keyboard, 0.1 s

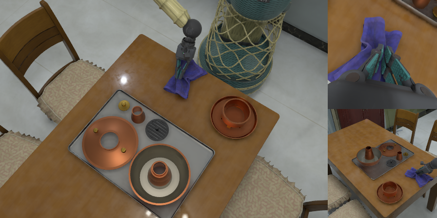R 83 1349 793, -22 80 -55, -93 1 38, 8. Camera 2181, 0 91 41, 100 0 0

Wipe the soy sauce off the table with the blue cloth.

> a2 f1 w10 x4
